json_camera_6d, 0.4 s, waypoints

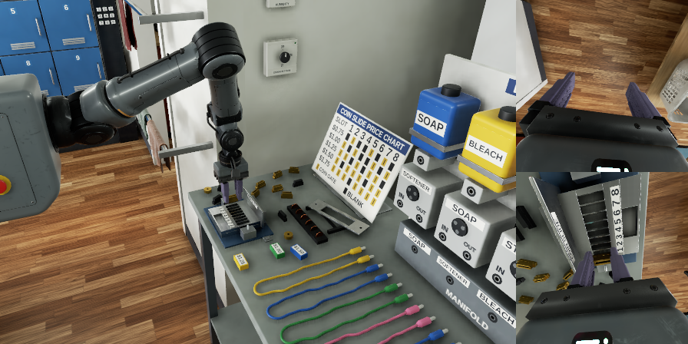R -80 76 1277, 1 86 51, -92 21 -34, 31. L -864 8 1474, 1 86 51, -93 19 -31, 94. Base. Camera 786, -1 -86 -51
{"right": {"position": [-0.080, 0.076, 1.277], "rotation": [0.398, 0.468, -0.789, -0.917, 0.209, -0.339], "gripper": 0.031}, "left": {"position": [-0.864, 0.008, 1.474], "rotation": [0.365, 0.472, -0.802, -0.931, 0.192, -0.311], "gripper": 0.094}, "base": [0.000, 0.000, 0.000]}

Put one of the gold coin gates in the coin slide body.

{"right": {"position": [-0.080, 0.080, 1.280], "rotation": [0.396, 0.470, -0.789, -0.918, 0.209, -0.337], "gripper": 0.000}, "left": {"position": [-0.864, 0.008, 1.475], "rotation": [0.365, 0.472, -0.802, -0.931, 0.192, -0.311], "gripper": 0.094}, "base": [0.000, 0.000, 0.000]}
